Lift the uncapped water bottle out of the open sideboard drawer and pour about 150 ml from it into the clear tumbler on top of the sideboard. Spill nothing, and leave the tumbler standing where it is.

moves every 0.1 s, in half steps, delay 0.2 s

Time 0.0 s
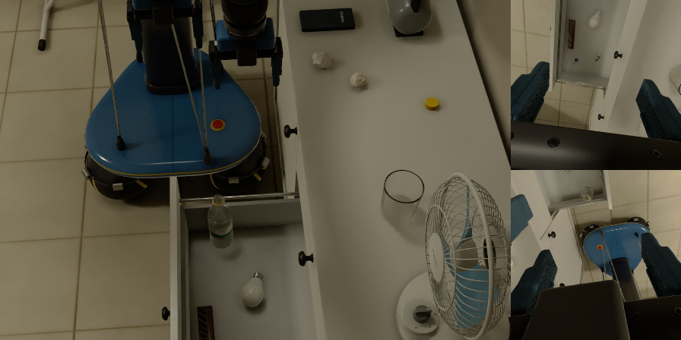C555 R461739485500600500400500494094e421705549 L495752474500600500600500506094e490717551

hold
R496500499 L499506503499502498500
R490500495500502500500 L499518504497506497500
R479500488500506500500 L498540507493512492500
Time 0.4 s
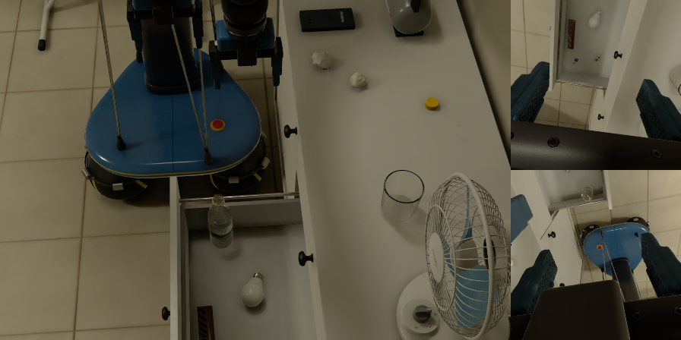C555 R461739485500600500400500494094e421705549 L495752474500600500600500506094e490717551

R466498480500508500500 L497564510488518485476
R455498475500508500500 L497586516484528478500
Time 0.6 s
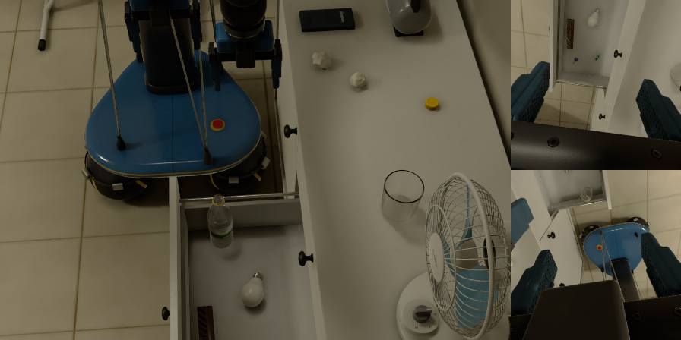C555 R459739484500600500400500495094e420705549 L495755475502600498600498503094e489718552

R453498474500510500500 L500602523479540471500
R452500477500510500500 L504604530477548465500
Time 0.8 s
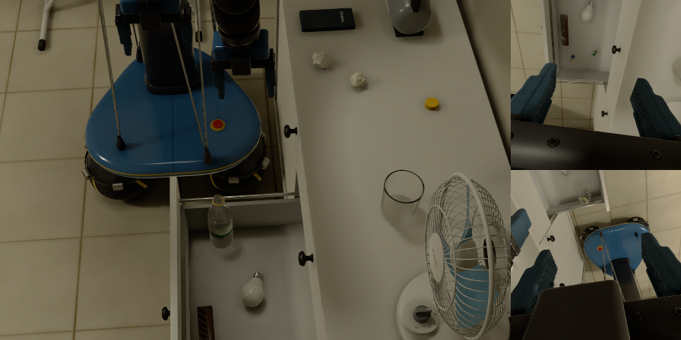C555 R455739481500600500400500498094e418705548 L494764476508599493599491495073e488724556

R452500478500510500500 L507590532480552460500
R452498478500510500500 L510574530483552457500
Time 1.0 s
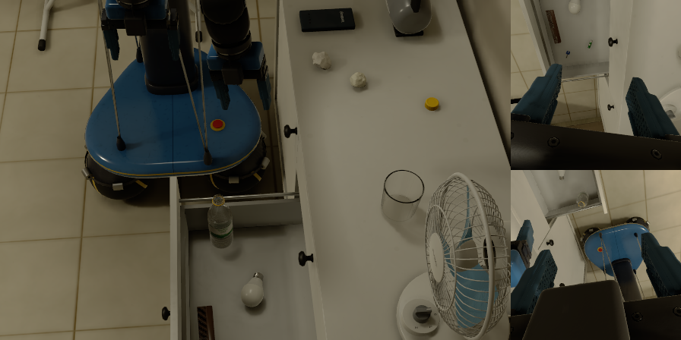C555 R449739478500600500400500502094e416705546 L495776479518597483595479479070e485733565

R453498480500510500500 L509560526485552457500
R458500483500508500500 L506548523487552458500
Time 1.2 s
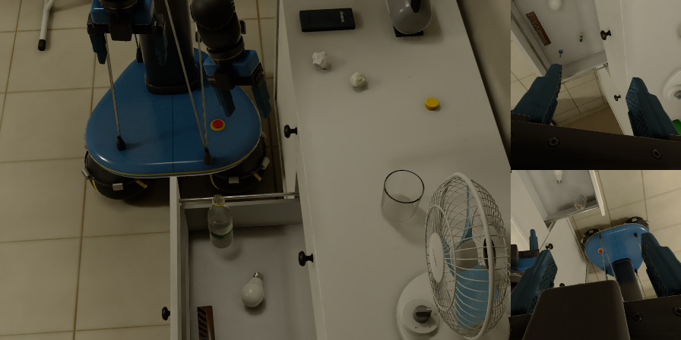C555 R444739476500600500400500506094e413705545 L495785482528592471585462463070e483741576

R465500485498506501500 L505540521489552457500
R475500490498504501500 L505532520491550456500
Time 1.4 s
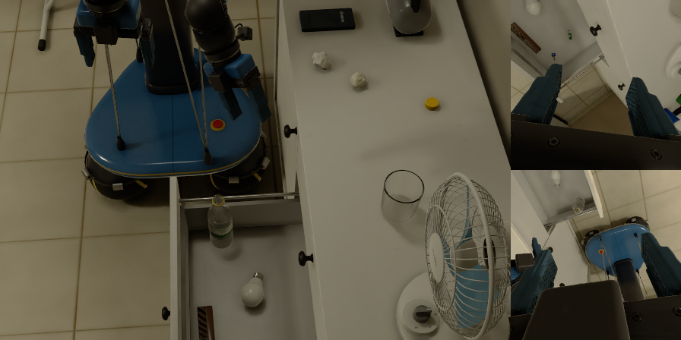C555 R439739474500600501400500510094e410705543 L496792485536584460568447450070e482746586

R483500495500504500500 L502524518493550456500
R493498498 L498520518493550456500
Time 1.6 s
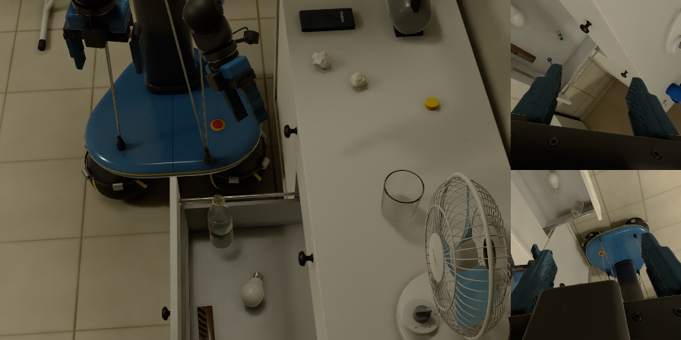C555 R435739472500600500401500512094e408705543 L497796487540576449547435440070e482750594

L495518517492550454500
L492514513494550453500
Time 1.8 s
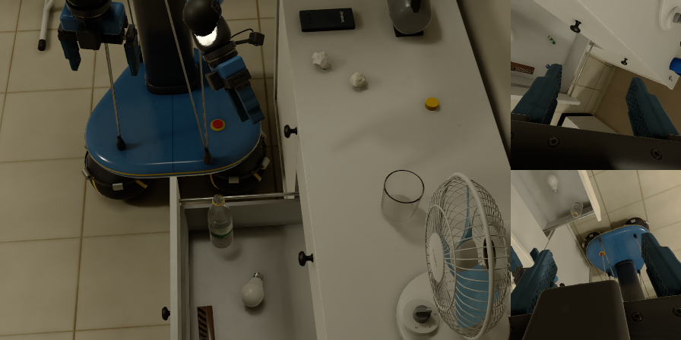C555 R434739471500600500401500513094e407705542 L497798489542568440523428435070e482752602

L488514513497550454500
L484516514497550454500
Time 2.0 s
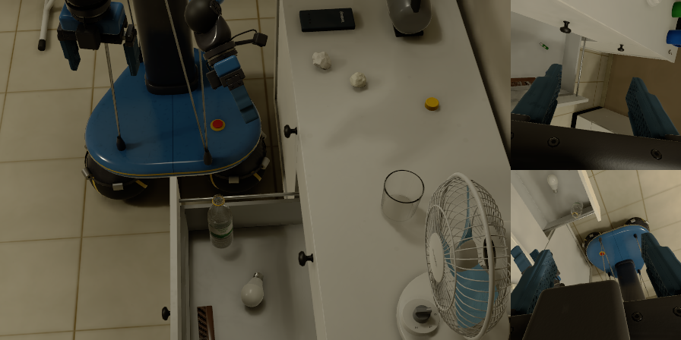C555 R434739471500600500401500513094e407705542 L496800491540559430497424435070e483754609

L481518517497550454500
L477520519497550454500
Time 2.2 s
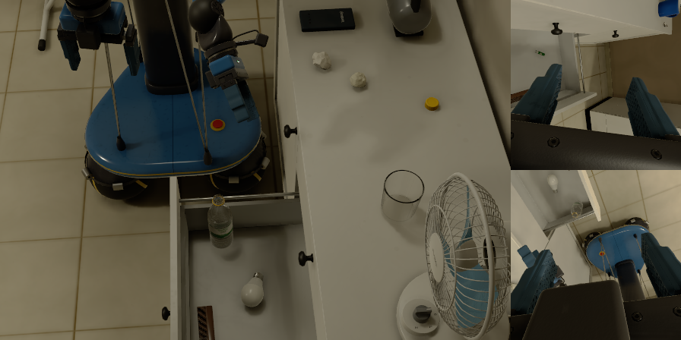C555 R434739471500600500401500513094e407705542 L495802492536551422471427439070e484754614

L474522522497550454500
L471524525497550454500
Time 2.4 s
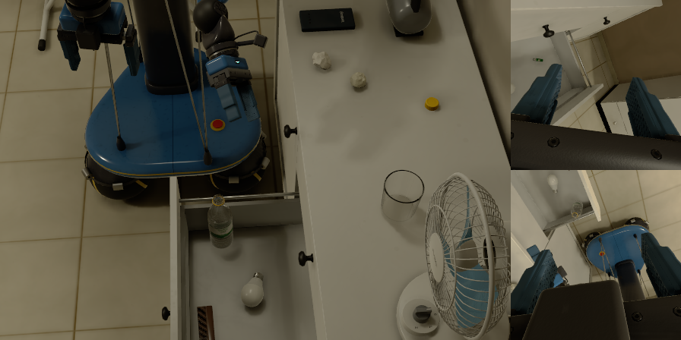C555 R434739471500600500401500513094e407705542 L492804494528545415447434447070e485755619

L470528529498550456500
L469534534498552456500
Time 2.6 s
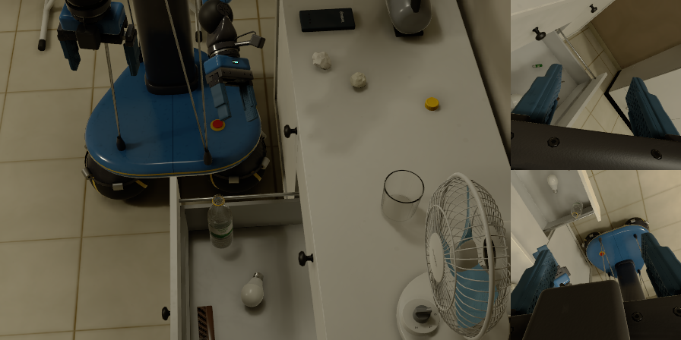C555 R434739471500600500401500513094e407705542 L489807497519540410427445460070e485755623

L470538540498552456500
L468542547499552460500
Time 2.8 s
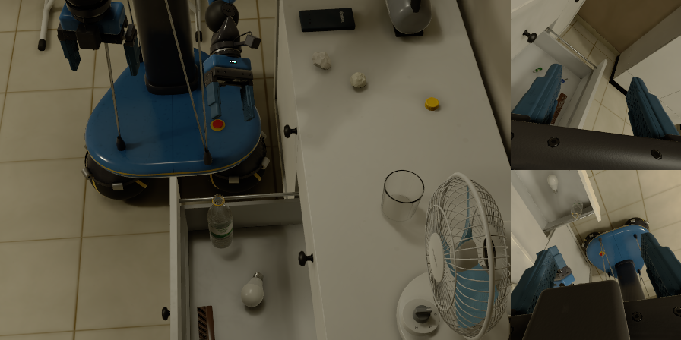C555 R434739471500600500401500513094e407705542 L486810500507536407412458477070e485755626

L470546553498552463500
L475544555497548467500
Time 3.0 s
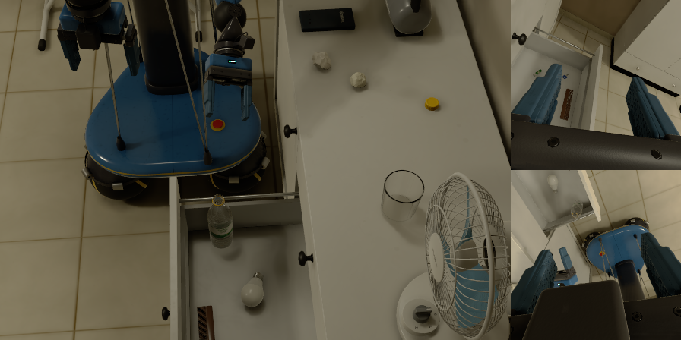C555 R434739471500600500401500513094e407705542 L482814505494536407404474496070e485755629

L480536551496542476500
L485528541497530484500
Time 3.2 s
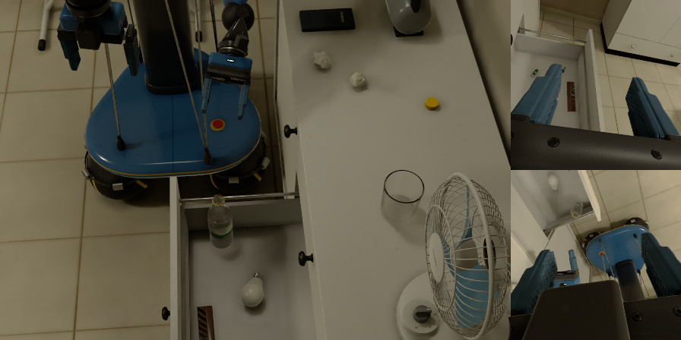C555 R434739471500600500401500513094e407705542 L479820511481537409402488515070e485755631

L490518527499520490500
L494508515500510494500
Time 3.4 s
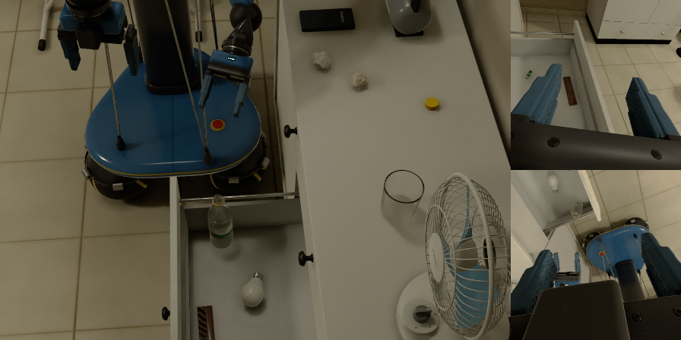C555 R434739471500600500401500513094e407705542 L477824517471537412405496530070e484755632

hold
hold
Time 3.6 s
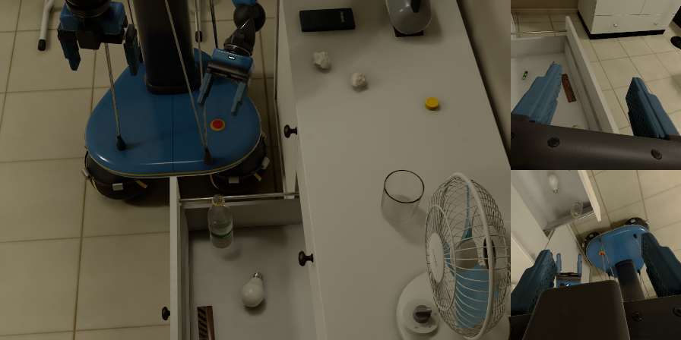C555 R434739471500600500401500513094e407705542 L476825519467538414407500536070e484755632

hold
hold
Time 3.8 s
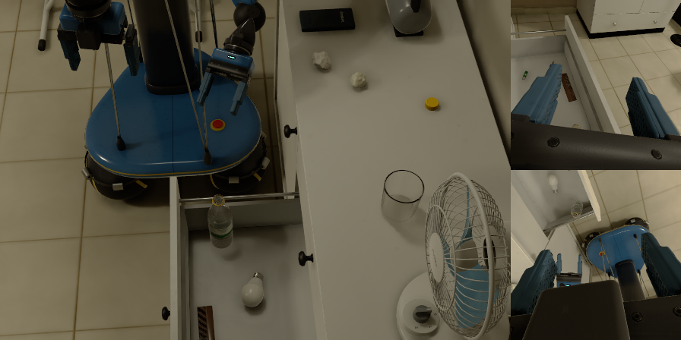C555 R434739471500600500401500513094e407705542 L476825519467538414407500536070e484755633

hold
hold
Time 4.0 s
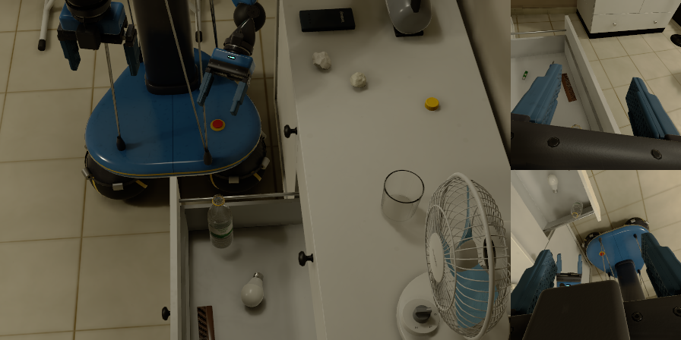C555 R434739471500600500401500513094e407705542 L476825519467538414407500536070e484755633

L501498497
hold
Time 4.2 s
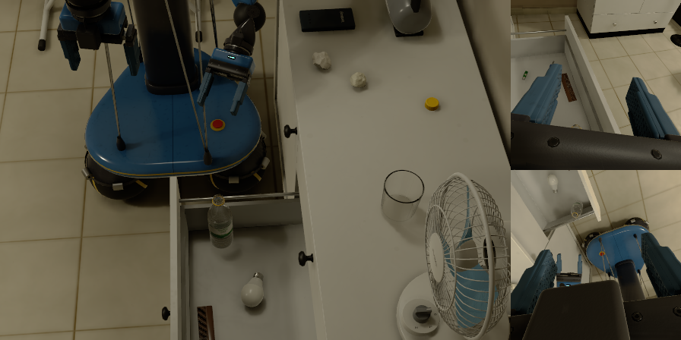C555 R434739471500600500401500513094e407705542 L476825519467538414407500536070e484755633

L500500500
hold
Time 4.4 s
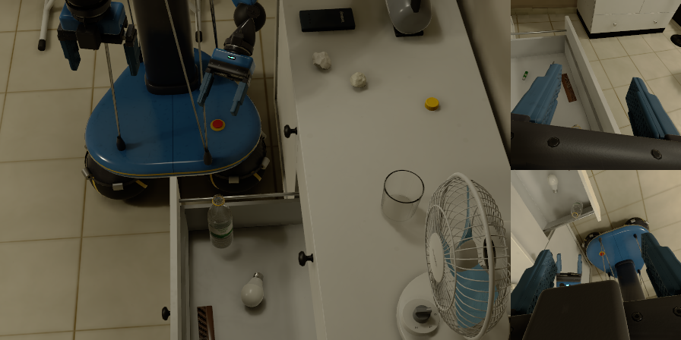C555 R434739471500600500401500513094e407705542 L476825519467538414407500536070e484755633

hold
R500504500 L501504502
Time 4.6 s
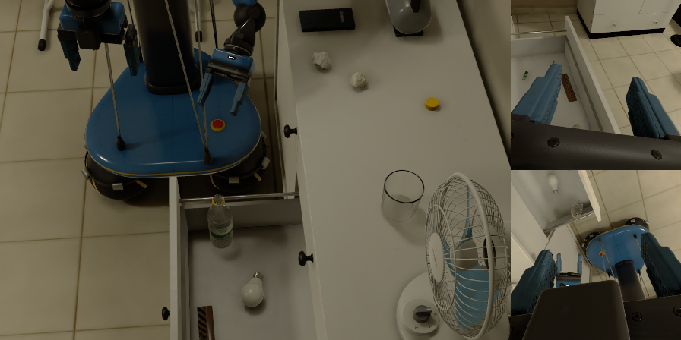C555 R434739471500600500401500513094e407705542 L476825519467538414407500536070e484755632

R500514500e500514500 L501514502e500514500
R498524501e500526500 L500522500e500526500
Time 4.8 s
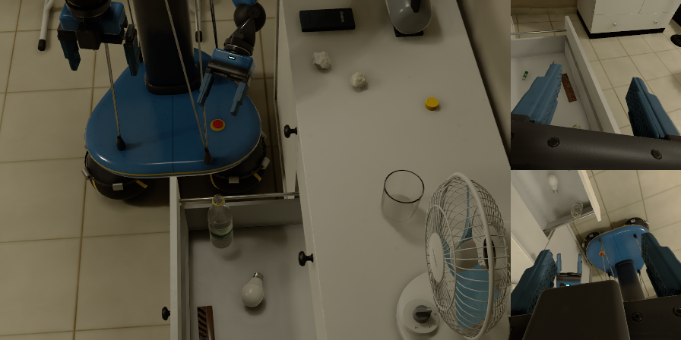C555 R434739471500600500401500513094e407705542 L476825519467538414407500536070e484755632

R500530500e500532500 L500530500e501534502
R500536500e500536500 L500538500500502500500e499538498
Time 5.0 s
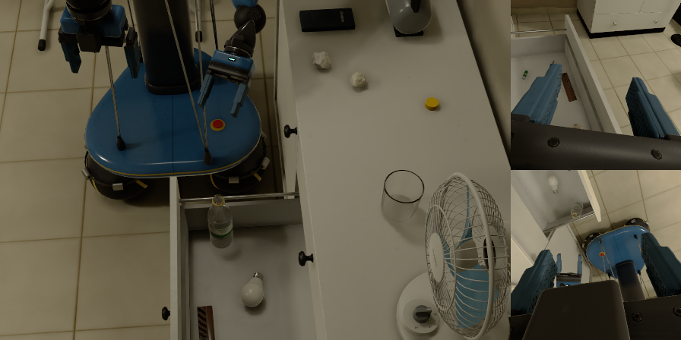C555 R434741471500600500401500513094e407706542 L476828519467538414407500536070e484756632

R500544500e501542502 L500546500e501542496
R500548500e501544502 L500548500e502542493
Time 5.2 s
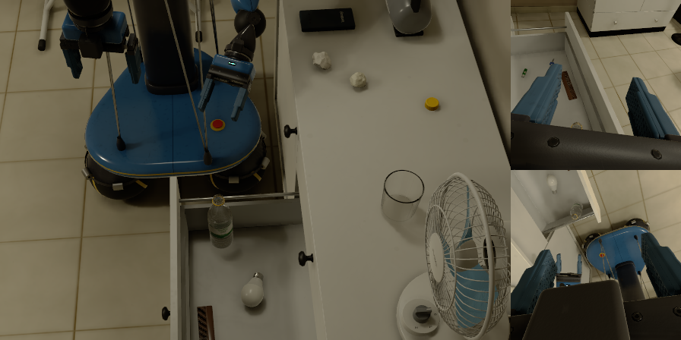C555 R434745471500600500401500513094e407710542 L476831519467538414407500536070e484759632

R501546502e501542502 L498546501e501540496
R501542502e500540500 L500540500e501540497
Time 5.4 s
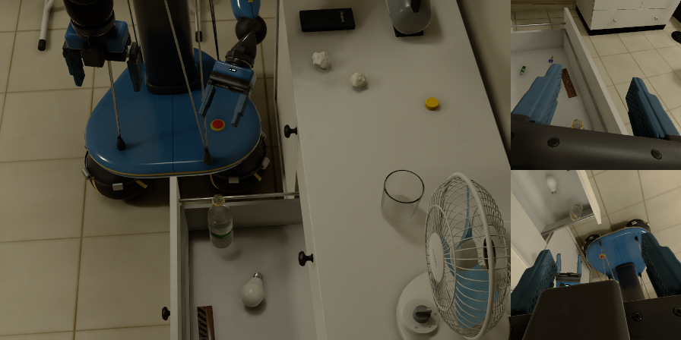C555 R434750471500600500401500513094e407715542 L476837519466538414407500536070e484764632

R500538500e500538500 L500540500e500540500
R500538500e500540500 L500540500e500540500
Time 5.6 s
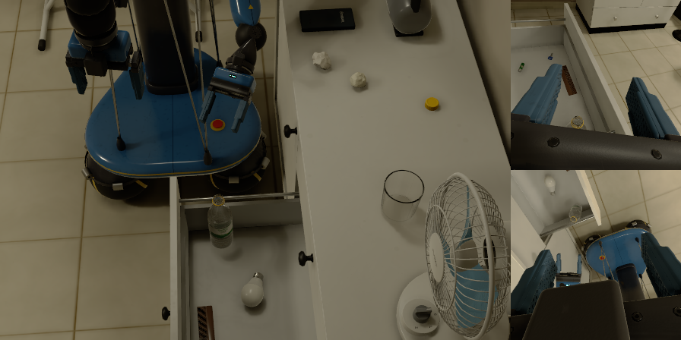C555 R434756471500600500401500513094e407720542 L476842519466538414407500537070e484769631

R500536500e500538500 L500536500e499540503
R500538500e500540500 L500538500e501540502
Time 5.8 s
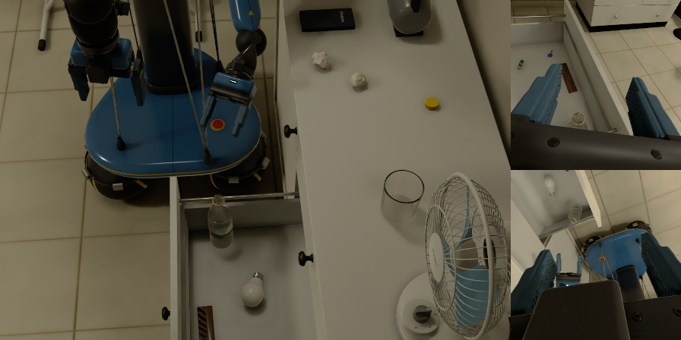C555 R434760471500600500401500513094e407724542 L476846519466538414407500536070e484773631

R498542501e500540500 L498542501e500540500
R498540501e500540500 L500540500e500540500
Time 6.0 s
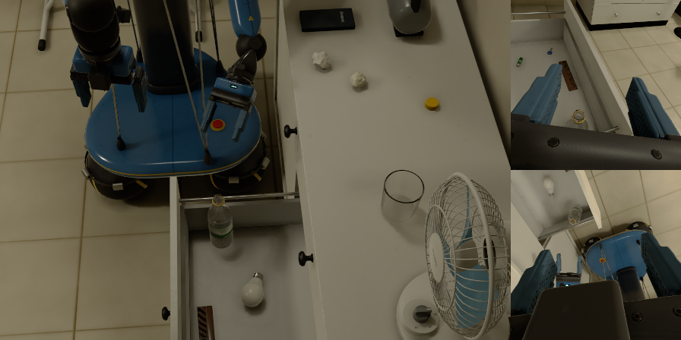C555 R434764471500600500401500513094e407729542 L476851519466538414407500537070e484778631

R500536500e500538500 L500536500e499540503
R501538502e502540499 L500538500e501540502
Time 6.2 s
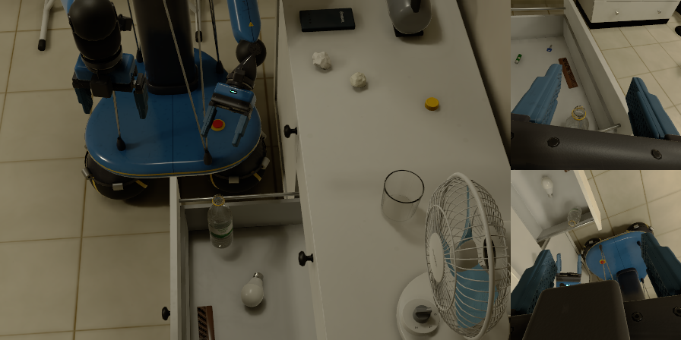C555 R434769471500600500401500513094e407733542 L476856519466538414407500537070e484782631

R501538502e500540500 L501540502e501540502
R500540500e500540500 L500540500e500540500
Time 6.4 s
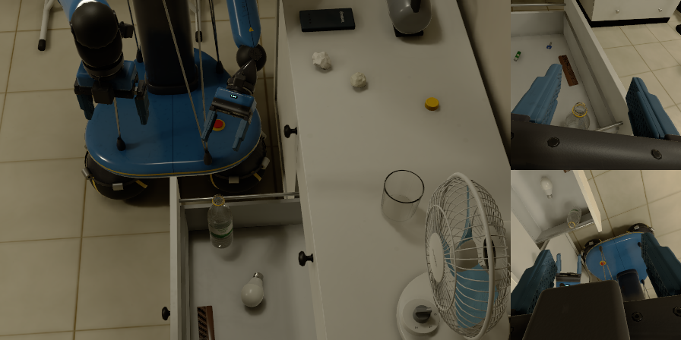C555 R434773471500600500401500513094e407738542 L476860519466538414407500537070e484787631

R500540500e500540500 L500540500e500540500
R500538500e500540500 L500538500e501540502
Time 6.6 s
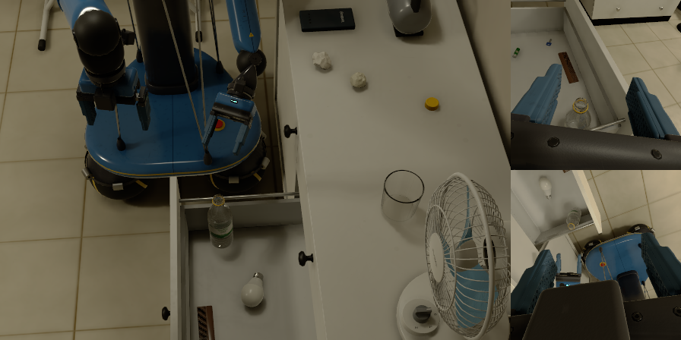C555 R434778471500600500401500513094e407742542 L476864519466538414407500536070e484791631

R500540500e500540500 L500540500e500540500
R500540500e500540500 L500540500e500540500
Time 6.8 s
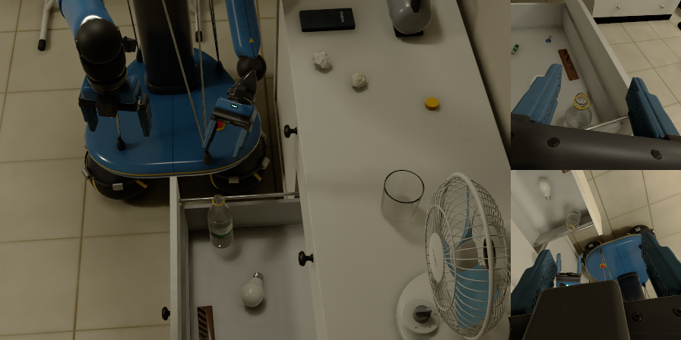C555 R434783471500600500401500513094e407747542 L476869519466538414407500536070e484796631

R501538502e500540500 L500538500e501540502
R500538500e500540500 L498538501e501540502
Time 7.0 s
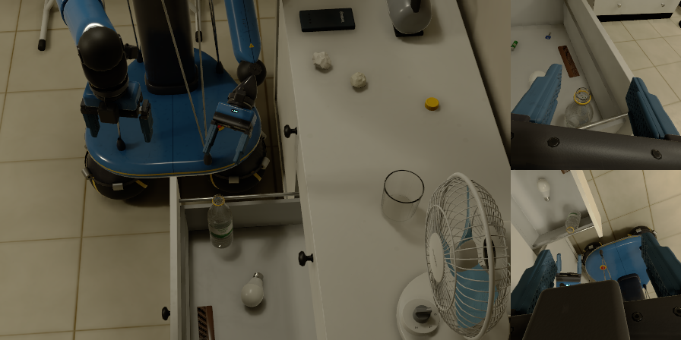C555 R434787471500600500401500513094e407751542 L476874519466538414407500536070e484800631

R500540500e500540500 L498540501e500540500
R498540501e500540500 L501540502e500540500
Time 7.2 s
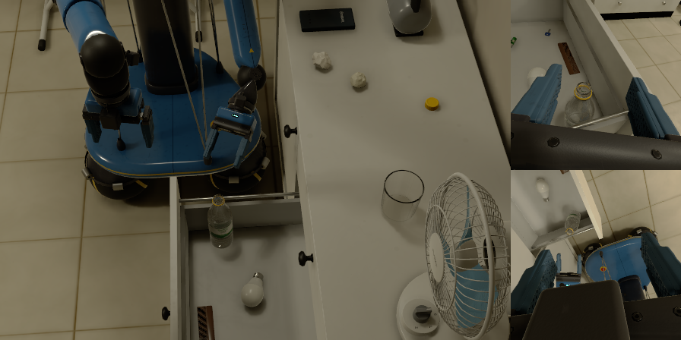C555 R434791471500600500401500513094e407756542 L476878519466538414407500536070e484805631

R498538501e500540500 L501538502e501540502
R500534500e502538499 L500536500e499540503
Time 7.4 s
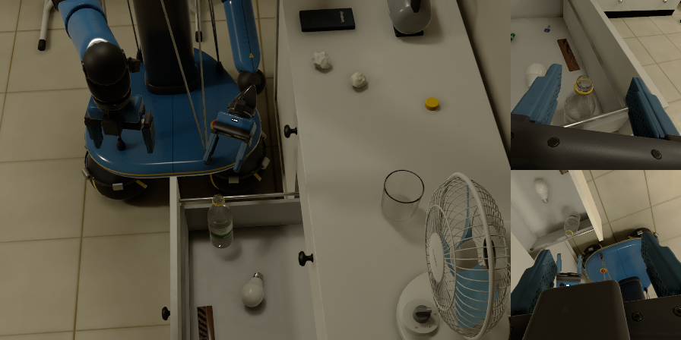C555 R434796471500600500401500513094e407760542 L476882519466538414407500537070e484809631

R500528500e501536497 L500530500e498540507
R501522502e501528497 L500520500e499532509
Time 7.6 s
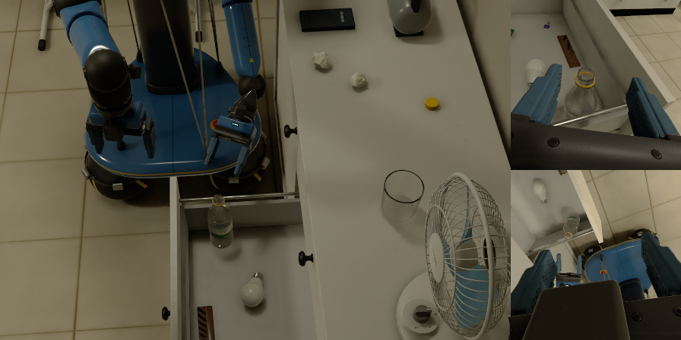C555 R434800471500600500401500513094e407765542 L476887519466538414407500537070e484814631

R501512502e502516499 L500512500e499516504
R500504500
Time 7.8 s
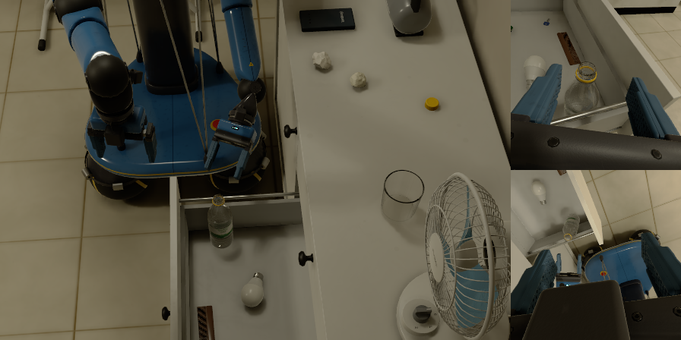C555 R434803471500600500401500513094e407769542 L476890519466538414407500537070e484818632

hold
hold
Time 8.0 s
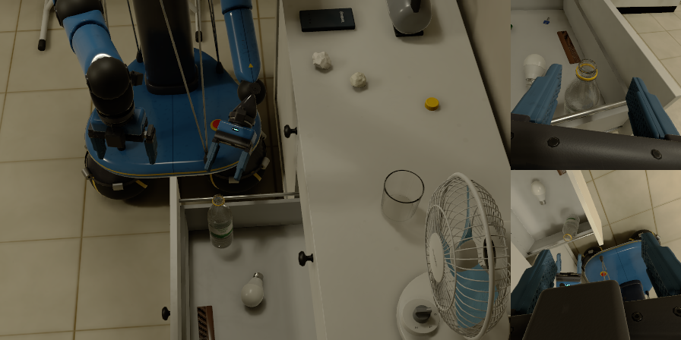C555 R434804471500600500401500513094e407771542 L476891519466538414407500537070e484820633

hold
L499506492
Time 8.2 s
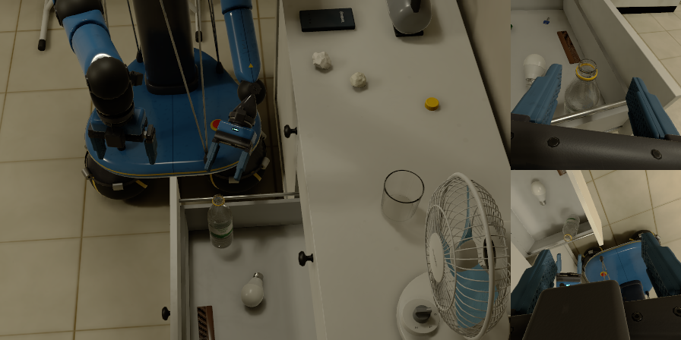C555 R434804471500600500401500513094e407771542 L476891519466538414407500537070e484820632

L495514480
L492526465
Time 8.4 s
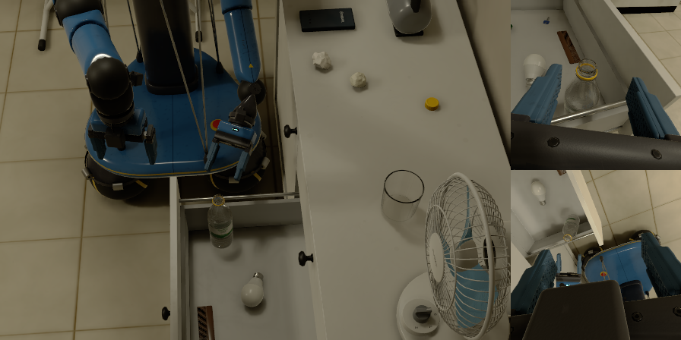C555 R434804471500600500401500513094e407771542 L476891519466538414407500536070e484820632

L489534451
L488536447500498500500
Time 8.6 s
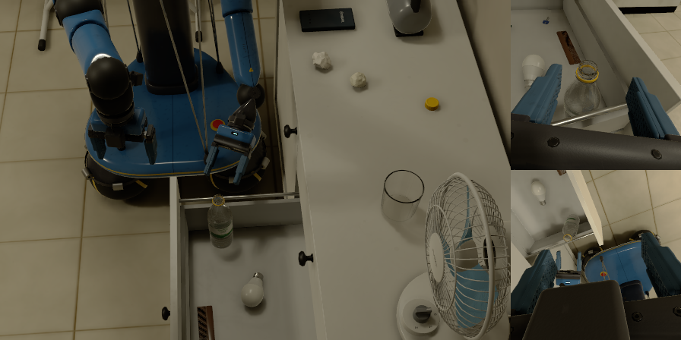C555 R434804471500600500401500513094e407771542 L475893516466538414407500537070e484821629

L487536451
L488530460500500500500
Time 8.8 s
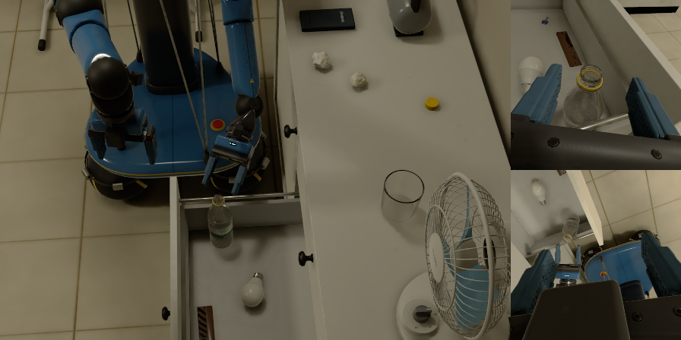C555 R434804471500600500401500513094e407771542 L474897510466538414407500536070e486821621

L490522470
L493514479500500500500
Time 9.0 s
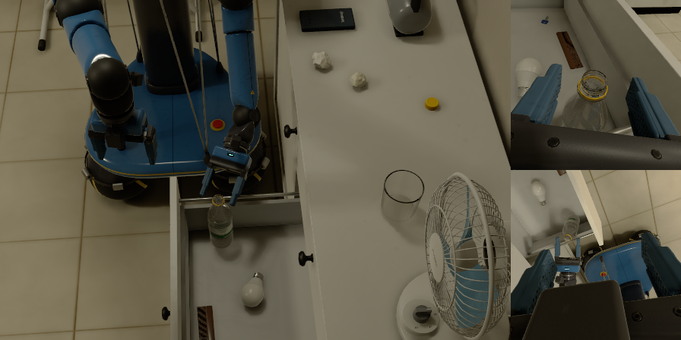C555 R434804471500600500401500513094e407771542 L473901505467537413407500536070e487820611

L496508489
L498504494
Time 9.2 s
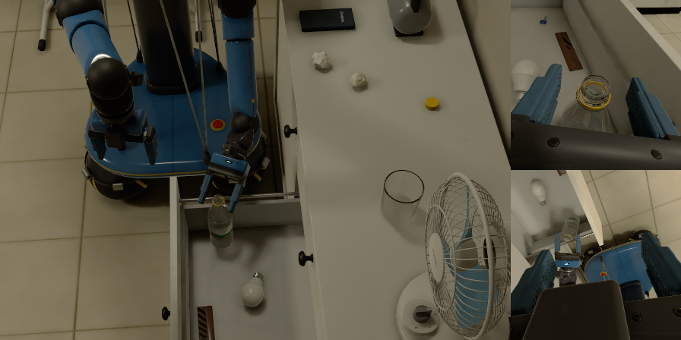C555 R434804471500600500401500513094e407771542 L472903502467537413407500536070e487818603

hold
hold
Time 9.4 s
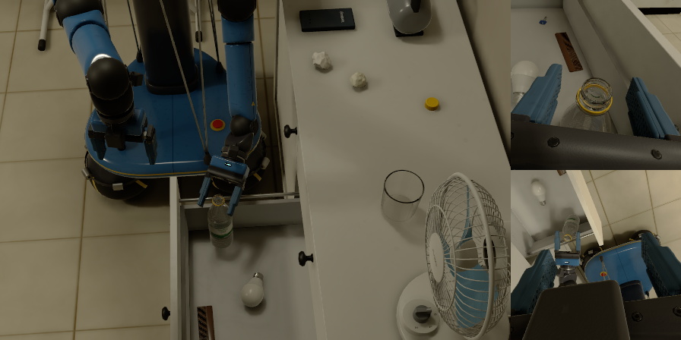C555 R434804471500600500401500513094e407771542 L472904501467537413407500536070e487817598

L501500502500500500460
L501500502500500500460
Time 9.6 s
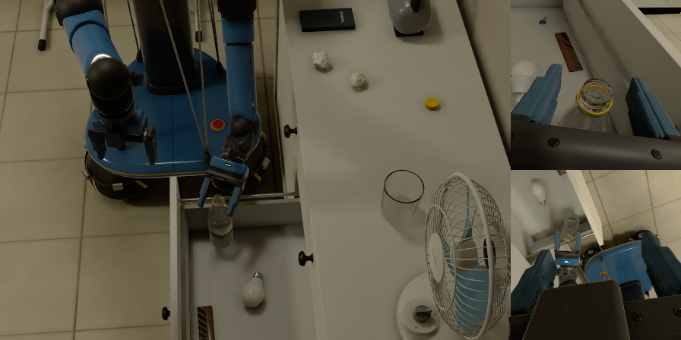C555 R434804471500600500401500513094e407771542 L471904500467537413407500536070e487817597

L500500500500500500460
hold
